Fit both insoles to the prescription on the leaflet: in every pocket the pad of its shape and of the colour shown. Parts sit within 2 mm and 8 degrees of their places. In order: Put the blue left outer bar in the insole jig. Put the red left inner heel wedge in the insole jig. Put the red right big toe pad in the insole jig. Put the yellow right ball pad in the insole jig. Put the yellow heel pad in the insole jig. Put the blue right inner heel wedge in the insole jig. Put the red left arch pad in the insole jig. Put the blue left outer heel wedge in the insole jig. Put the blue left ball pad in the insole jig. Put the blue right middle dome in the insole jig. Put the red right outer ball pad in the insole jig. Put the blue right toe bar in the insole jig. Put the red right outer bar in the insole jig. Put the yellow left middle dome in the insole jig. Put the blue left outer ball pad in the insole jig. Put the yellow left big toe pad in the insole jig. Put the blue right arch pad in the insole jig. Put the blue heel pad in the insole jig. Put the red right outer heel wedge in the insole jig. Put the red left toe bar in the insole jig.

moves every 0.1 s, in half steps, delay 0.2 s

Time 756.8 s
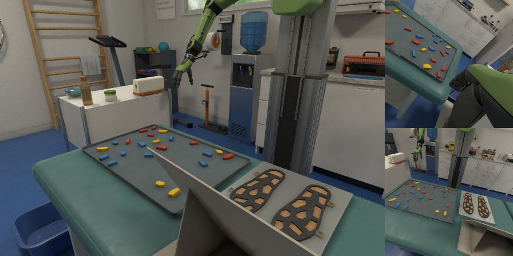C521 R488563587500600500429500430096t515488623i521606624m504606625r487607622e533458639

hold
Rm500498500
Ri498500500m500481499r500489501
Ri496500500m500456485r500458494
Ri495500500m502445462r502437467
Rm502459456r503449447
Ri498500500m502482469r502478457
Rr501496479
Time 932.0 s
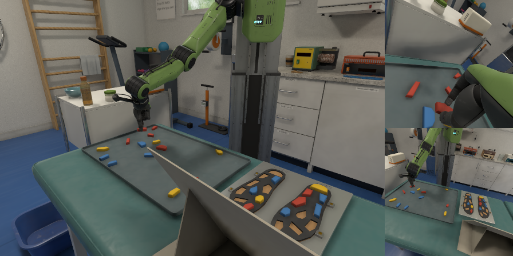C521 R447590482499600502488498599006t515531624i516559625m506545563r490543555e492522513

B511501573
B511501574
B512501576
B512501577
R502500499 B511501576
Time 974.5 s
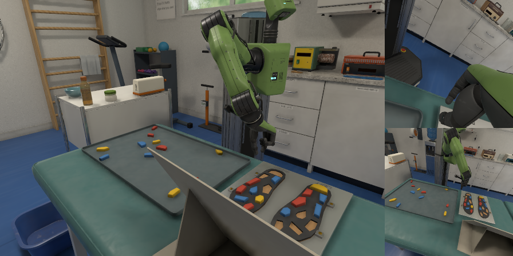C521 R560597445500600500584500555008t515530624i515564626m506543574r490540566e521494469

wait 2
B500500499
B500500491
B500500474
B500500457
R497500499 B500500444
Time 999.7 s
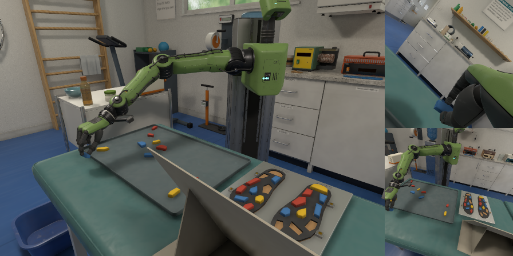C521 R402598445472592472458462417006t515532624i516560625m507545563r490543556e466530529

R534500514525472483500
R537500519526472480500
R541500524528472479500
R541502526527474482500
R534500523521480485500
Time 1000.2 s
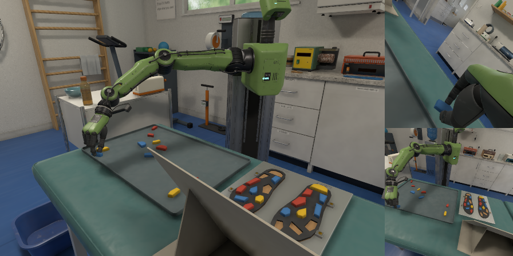C521 R412599450494599490480489403006t516532624i516561625m507545563r489543555e468525521

R524500517512488489500
hold
R502500504502498499500
hold
hold
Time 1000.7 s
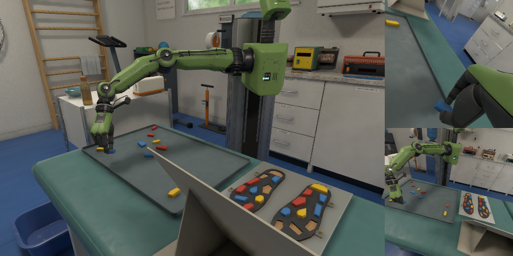C521 R419599454504600503492503400006t516532624i516561625m507545563r489543555e469524518

B500500502
B500500509
B500500520
R503500496 B500500531
B500500541
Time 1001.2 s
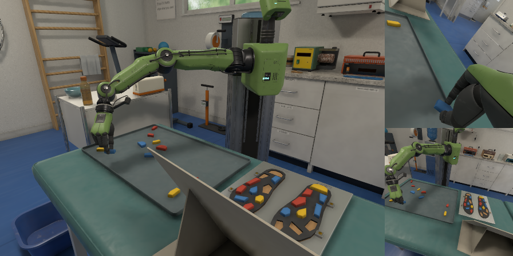C521 R421599452504600503494503400006t516532624i516561625m507545563r489543555e471524515

R503498496 B500500549
B500500556
B500500563
R502500499 B500500570
B500500574
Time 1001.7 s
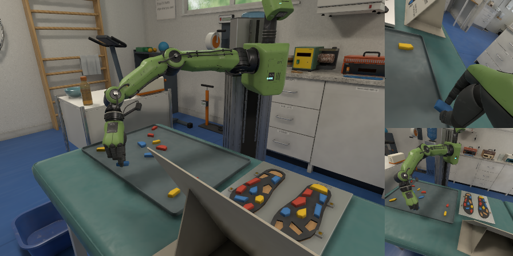C521 R445599423504600504512503401006t516532624i516561625m507545563r489543555e484524493

B500500577
B500500578
Rt500509497i501490497 B500500578
B500500577
B500500574
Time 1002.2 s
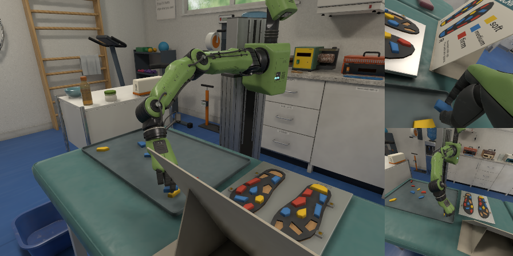C521 R494599387502600505540504409006t516532624i516561625m507545563r489543555e511524465

B500500571
B500500566
B500500559
B500500552
B500500543
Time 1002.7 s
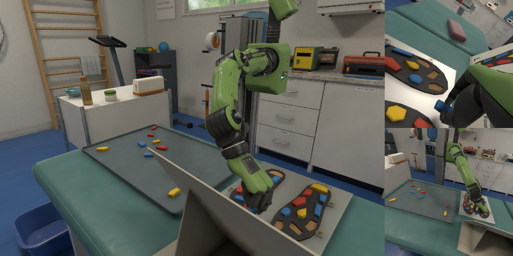C521 R546599368501600505563504423006t515532624i516560625m507545563r489543555e541524448

R498500501 B500500533
B500500523
R496498502 B500500513
R496498500
hold
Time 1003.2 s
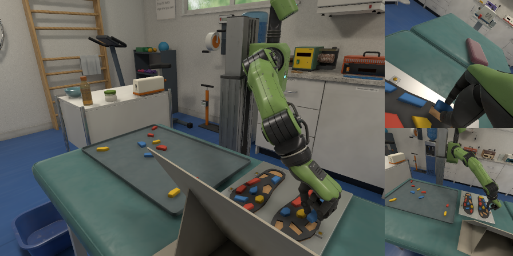C521 R573599365500600505573504432006t515532624i515560625m507545563r489543555e555524443

hold
hold
R490512503497502499500
R481524503496502500500
R486524503496502500500
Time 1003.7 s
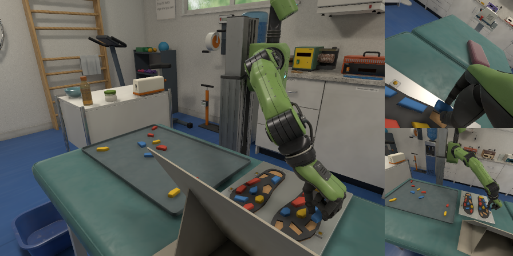C521 R573599364500600505573503432006t515532624i516560625m507545563r489543555e554525444

R496516502496502502500
R501510502496500502500
R503508501
R500506500498500501500
R502506499
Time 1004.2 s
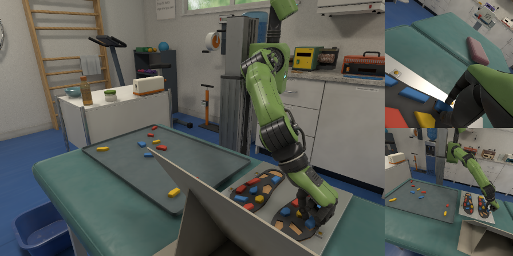C521 R571604365500600501572501431006t515532624i516560625m507545563r489543555e551526445

R503504501498500501500
hold
hold
hold
Rt501508498i501493498
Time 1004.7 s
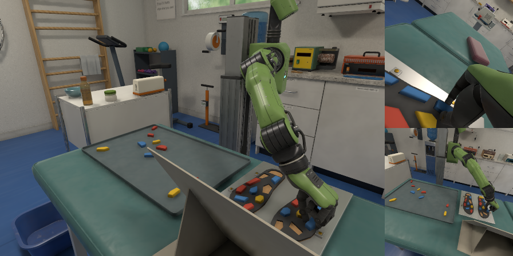C521 R571605365499600500572501431006t515532624i516560625m507545563r489543555e551526445

Rt500503499i500498499
Rt500499500i500501500
Rt500498500i500502500
Rt500497500i500503500
Rt500498500
Rt500499500i499502500m500500502r500499502
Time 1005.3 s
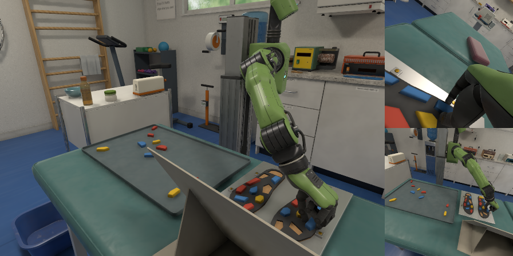C521 R571605365499600500572501431009t515530624i516562625m507545563r489543555e551526445

Ri499502500m500498504r501498506
Rm499499508r501497506
R498500501i500501500m499499504r500498506
Rt500499500m500500503r500499505
Rm500500502
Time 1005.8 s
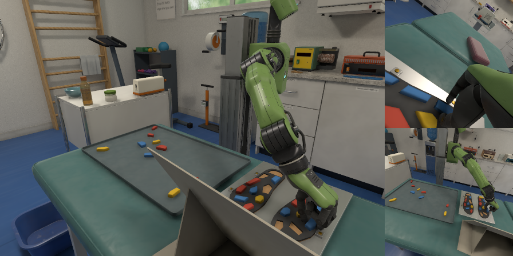C521 R571605365499600500572501431011t515529624i515566625m506544569r490540562e551526445

Rt500499501
Rm500500502
Rt500502500i500497500m500500504
R500500500t501507498i501492498m500500501r500501499
Rt500499500i500501500m500500502r500500501
R502500499i500503500
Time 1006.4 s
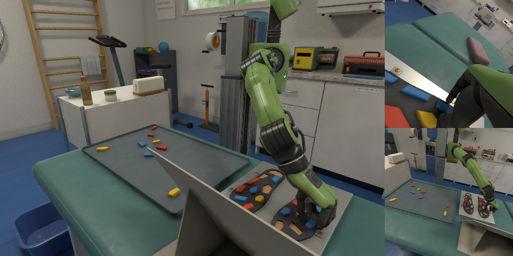C521 R571605365499600500572501431008t515530624i515563625m507543573r490540565e551526445

R504500500i499504501
hold
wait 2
R500498500
R500494500
R500484500e500486500
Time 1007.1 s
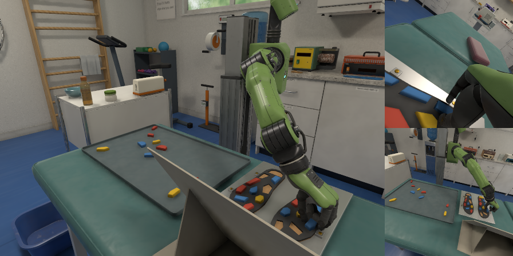C521 R571605365499600500572501431012t515528624i515566625m507543574r490540566e551526445

R501472502e500470500
R501460502e500460500
R499454503e502458499
R501446502e504454498
R501448502e504456498
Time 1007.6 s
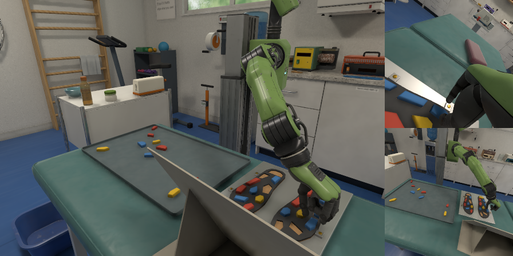C521 R571598365499600500572501431012t515528624i515566625m507543574r490540566e552518444

R501450502e502456499
R499454503e500458500
R499452503e502456499
R499454503e500456500
R500456504e500456500
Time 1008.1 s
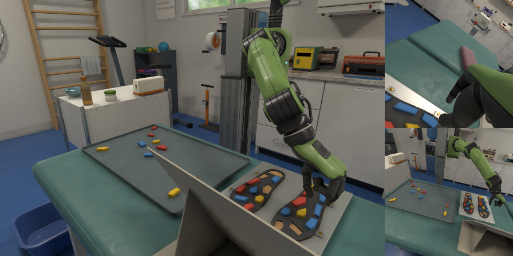C521 R571584365499600501573501431012t515528624i515566625m507543574r490540566e552505444

R500456504e500456500
R501452502e502456499
R501452502e502456499
R502456504e500456500
R500454504e500458500
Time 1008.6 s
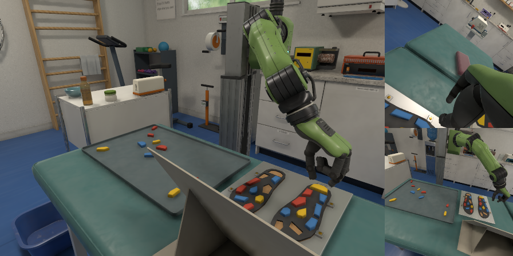C521 R571572364499600501573501431012t515528624i515566625m507543574r490540566e552492444

R499456503e500458500
R499460503e500458500
R501466502e498458501
R501478502e500472500
R501490502
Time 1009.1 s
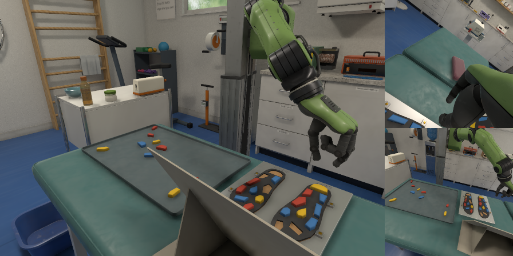C521 R571560365499600500572501431012t515528624i515566625m507543574r490540566e552480444

hold
hold
hold
hold
R465516520504496498500t500498500i500501500
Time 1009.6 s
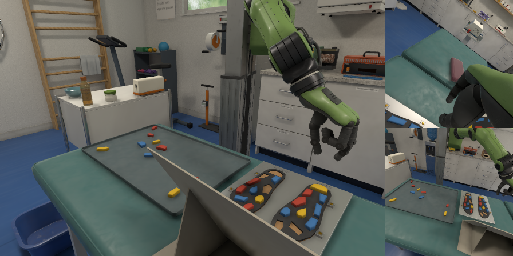C521 R571558365499600500572501431012t515528624i515566625m507543574r490540566e552479444

R431536540505492497500
R415546548507490496500
R416544552507490496500i500501500
R424542553505490497500
R426540554504492498500
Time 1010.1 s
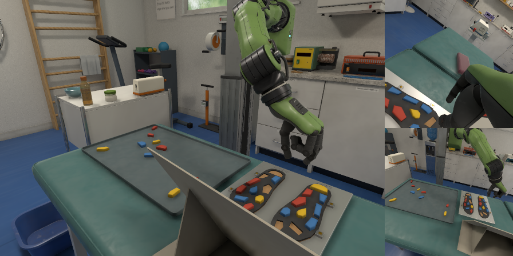C521 R554568375502600505577502436014t515526624i515567625m507543574r490540566e542487449

R424542557503492496500
R423540560501492497500
R426538561502494499500
R426538563500494500500
R427536564499494498500
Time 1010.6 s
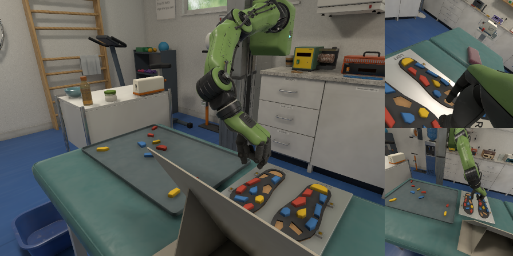C521 R534579390504600507582501442015t515526624i515567626m507543574r490540566e531496457

R427534564499494498500
R428534566498496501500
R427534569498496501500
R428530571496496502500
R431530571496496502500
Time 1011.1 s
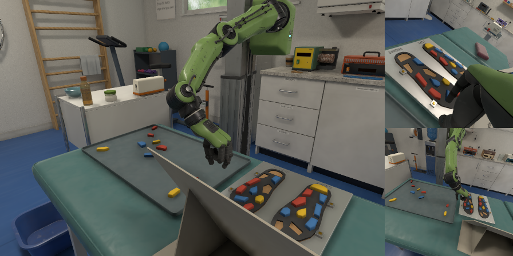C521 R513589409504600506584499446015t515526624i515567626m507543574r490540566e523505468

R435530574495496503500
R436528573495496503500
R449522562497498504500
R463516546497500504500
R481508525
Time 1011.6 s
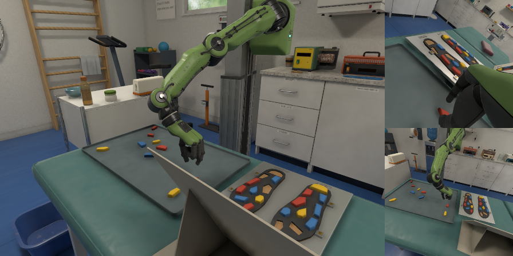C521 R496597428502600501586499449015t515526624i515567626m507543574r490540566e517513478

hold
hold
hold
hold
R498498501 B501500498
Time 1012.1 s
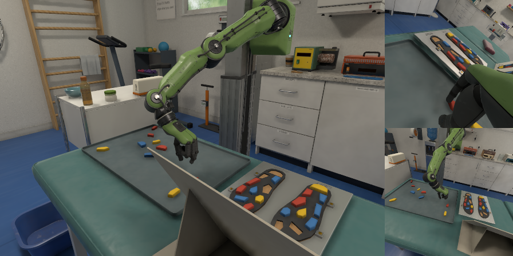C521 R493598431501600500586499449015t515526624i515567626m507543574r490540566e517514480

B504500489
B509500475
R501500502 B515500462
R499500503 B519499452
B522499442
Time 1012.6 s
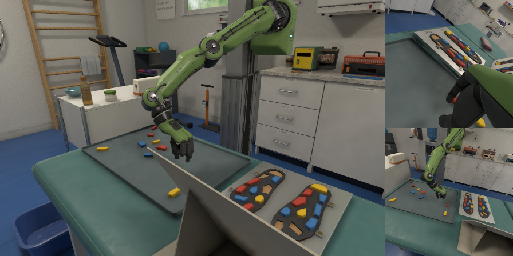C521 R487598436501600500582499443015t515526624i515567626m507543574r490540566e514514483

B525499435
B527498430
R500500500 B528498425
B529498425
B529498427
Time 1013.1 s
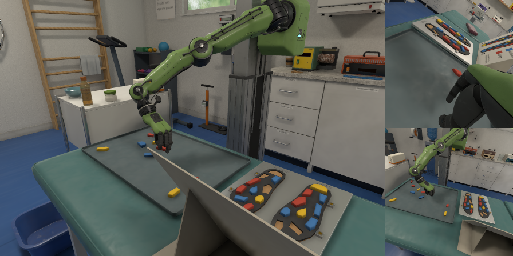C521 R467598458501600500565499424015t515526624i515567626m507543574r490540566e505514496

B527498429
B524498436
B522499444
R500500500 B519499454
B514499464
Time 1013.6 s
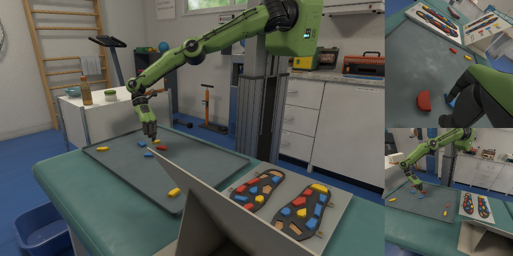C521 R454598484501600500544499410015t515526624i515567626m507543574r490540566e501515511

B509499476
R500500500 B504500489
R501500497
hold
hold
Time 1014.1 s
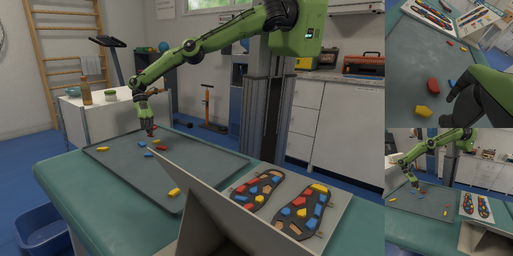C521 R451598491501600499537499407015t515526624i515567626m507543574r490540566e500514516

hold
R515518512499502498500
R527536522500502496500
R525538519500502500500
R514530509
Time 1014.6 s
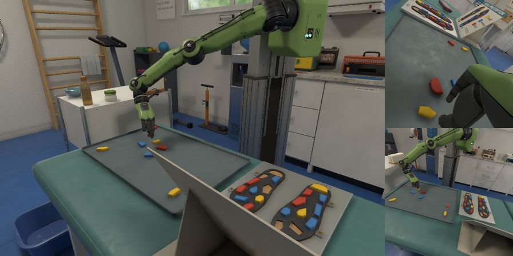C521 R454602494502600499536499407015t515526624i515567626m507543574r490540566e501516518

R508522503500500504500
R504518500500500504500
R501514502500502504500
R501510502
R500504500500502500500
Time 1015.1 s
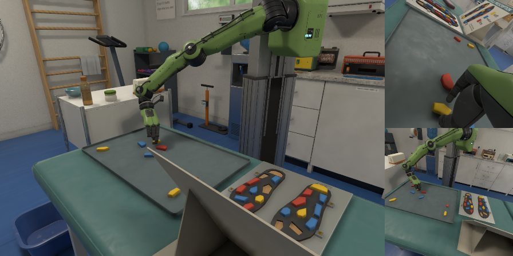C521 R456608495499600499535500406015t515526624i515567626m507543574r490540566e502518520

hold
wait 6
Rt500505500i500495500
hold
Rt500505500i500494500
Rt500504500i500494500
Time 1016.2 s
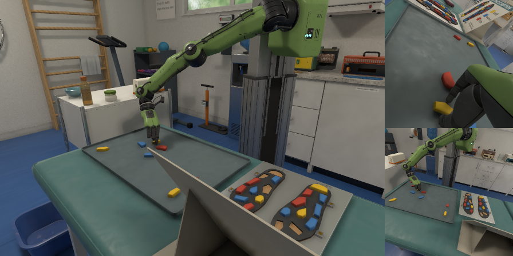C521 R456609495499600499534500406011t515528624i515565626m507543574r490540566e502518520

Rt500504500i501494500
Rt500504500i500498500
Rt501503499i501495498r500500499
Rt501508498i501491497m500500498r500500498
Rt501511496i502487495m500500497r500500497
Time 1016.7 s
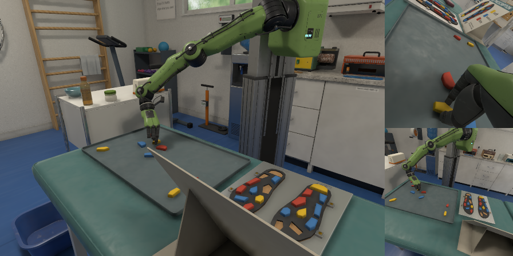C521 R456609495499600499534500406005t515532625i515561626m507543574r490540566e502518520

Ri502489496m500500497r500500497
R501496502t501512496i502488496m500500497r500500497
R500492500501500497500m500500497r500500497
R498486501500500496500i502489497m500500497r500500497
R500478500499498494500
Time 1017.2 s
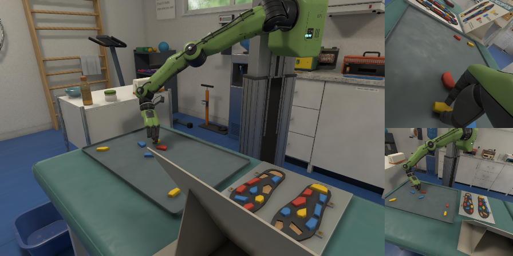C521 R456608495499600499534500406004t515532624i516558625m507543570r490540562e502518520

R502470477502496490500m500500497r500501497
R506462436506496490500
R512466406509494491500m500500497r500501498
R521478397508496494500
R528490398504498495500m500501498r500501499
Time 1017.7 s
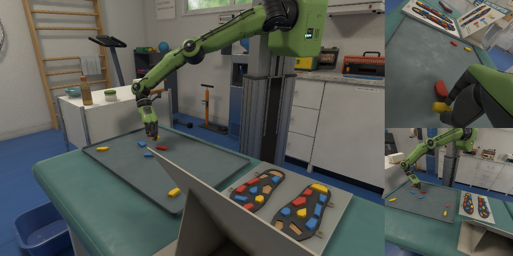C521 R457601486507600502537500407004t515532624i516558626m507544566r490541558e498511513

R536498399504500498500
R538502399503502501500
R541502400502504504500t502512497m500501499r500501499
R539500410500504504500
R532498432
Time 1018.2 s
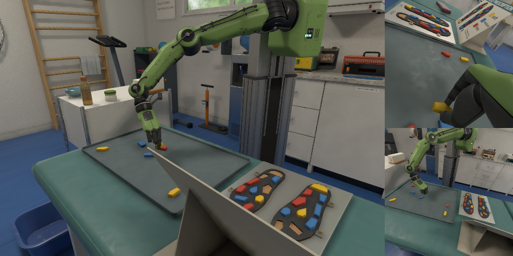C521 R466599458509599507537504407004t515532624i516558626m507545564r490542557e496503501

R521498458499502503500
R509498482
hold
R500500500
hold
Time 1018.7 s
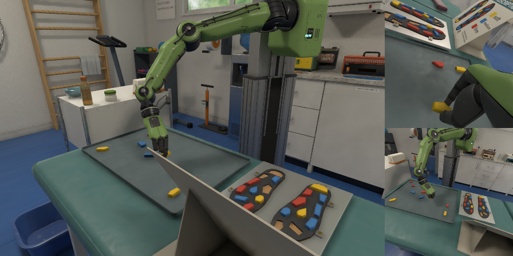C521 R472599445507599508535505407005t515533624i516559626m507545563r490543556e496500496

B502500504
B507500514
B514500529
R504500494 B522501544
B528501556
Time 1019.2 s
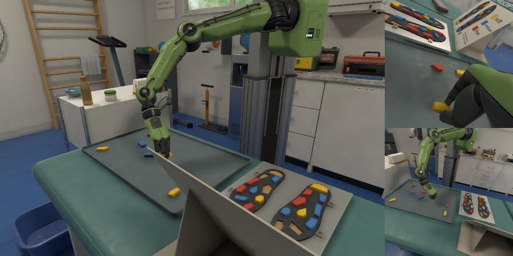C521 R477599437507600507539504408005t515533624i516559626m507545563r490543556e500500489

R506498495 B531502564
B533502569
B534502569
B534502566
B531502562
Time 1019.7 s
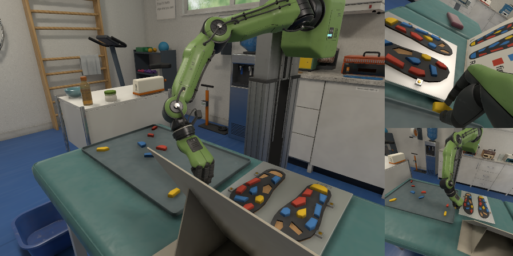C521 R515599391505599509560505420005t515533624i516559626m507545563r490543556e524500448

B526501552
B520501540
R496498505 B513501526
R495500503 B506500511
R493500504
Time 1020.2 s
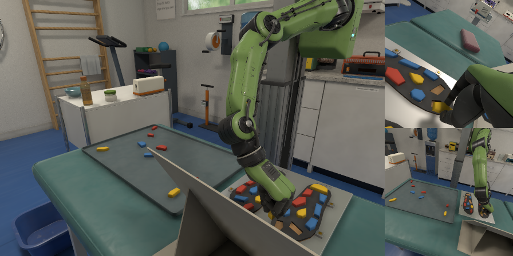C521 R550599364502599510574505433005t515533624i516559626m507545563r490543556e548500421

hold
hold
hold
hold
hold
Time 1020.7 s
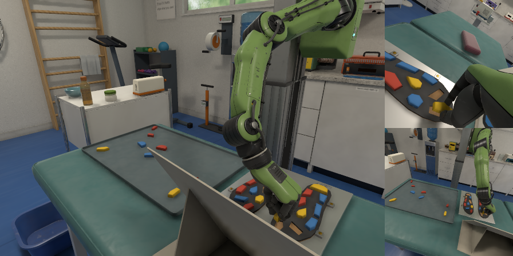C521 R550599364503600509574505433005t515533624i516559626m507545563r490543556e548500421

hold
R504512498495502503500
R505524497490502507500
R504524498490502507500
R503518501491500505500
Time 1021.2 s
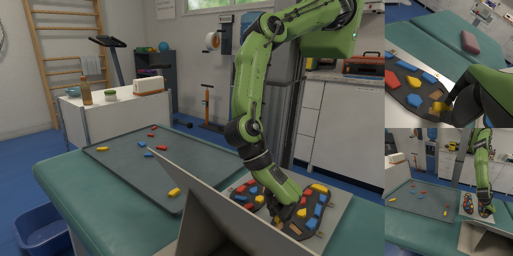C521 R550601364500600506573504432005t515533624i516559626m507545563r490543556e548501422

R501512502495500503500
R500508500496500502500
R500506500496500502500
R501506502
hold
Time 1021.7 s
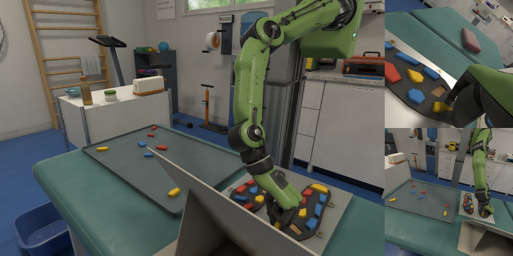C521 R550605364497600501573502431005t515533624i516559626m507545563r490543556e547503424

hold
R500500500
hold
R500500500
hold
hold
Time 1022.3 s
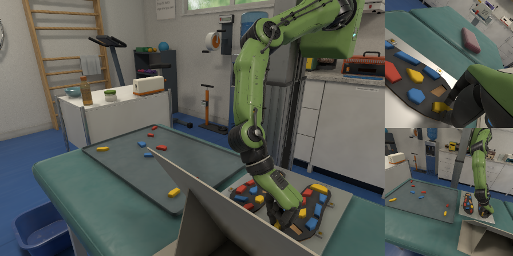C521 R550605364497600500573502431005t515532625i516558626m507545563r490543556e547504424

hold
Rt502513496
hold
Rt502509497i501493497
Rt500503499i500498499
R501502502t500499500i500501500
Rt500498500i500502500
Rt500497500i500503500
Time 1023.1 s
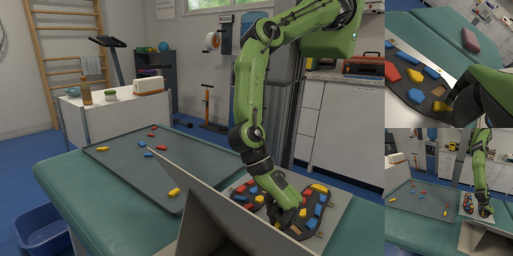C521 R550605364497600500573502431006t516531625i516559625m507545563r490543556e547504424

Rt500496500i500505500
hold
Rt500499500i499505501
Ri499505501
Rt500501500
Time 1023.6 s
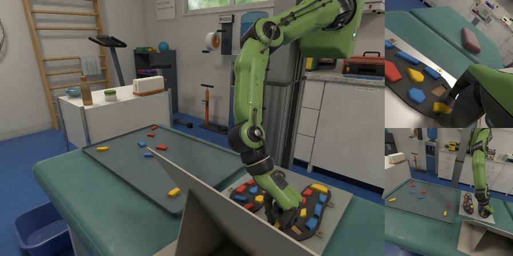C521 R550605364497600500573502431012t516527625i516563625m507545563r490543556e547504424

hold
Ri499504501
R499500498
R499496498502500499500i499505501
R500490500505500497500
R500482500507498496500i500501500m500500502r500499502
R490474498509500495500i500498500m500499506r500499505
R450472503506510495500t499501500i500497499m500499504r500499505
